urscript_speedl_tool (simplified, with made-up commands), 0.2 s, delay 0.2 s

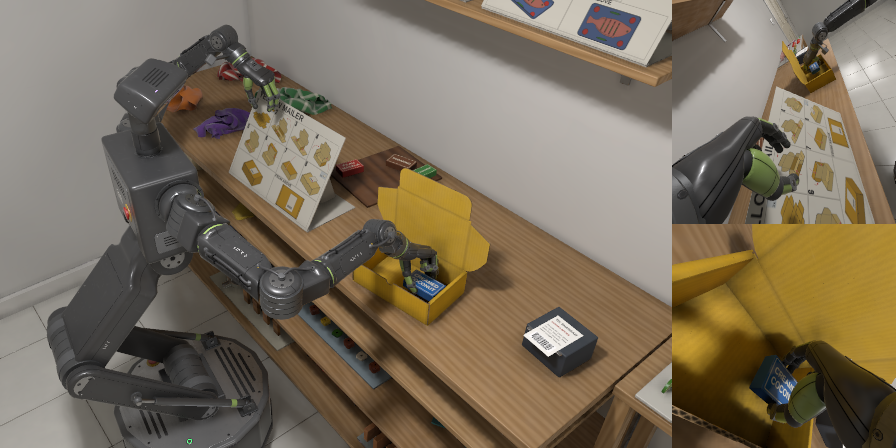R 218 1131 1218, 30 91 -28, 68 0 73, 51, tips 15 13 124, 24 79 125, 6 79 125, -10 43 56, -22 42 51. L -223 898 1742, 11 99 -7, -88 13 45, 40, tips 15 -19 124, 23 -74 125, 7 -74 125, -10 -40 66, -21 -39 60. Base. Camera 2022, 0 61 79, 100 0 0

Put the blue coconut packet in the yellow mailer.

right: speedl(in_tool([0.006, 0.002, 0.012, 0.00, 0.00, 0.00]), a=5)
right: rq_move(158)
right: set_thumb([0.001, -0.049, 0.009])
right: set_index([0.004, 0.026, 0.006])
right: set_middle([0.004, 0.023, 0.008])
right: set_ring([0.000, 0.000, 0.000])
right: set_little([0.000, 0.000, 0.000])
left: speedl(in_tool([0.001, 0.002, -0.001, 0.00, 0.00, 0.00]), a=5)
left: rq_move(150)
left: set_thumb([0.000, 0.000, 0.000])
left: set_index([0.000, 0.000, 0.000])
left: set_middle([0.000, 0.000, 0.000])
left: set_ring([0.000, 0.000, 0.000])
left: set_little([0.000, 0.000, 0.000])
set_base([0.000, 0.000, 0.00])
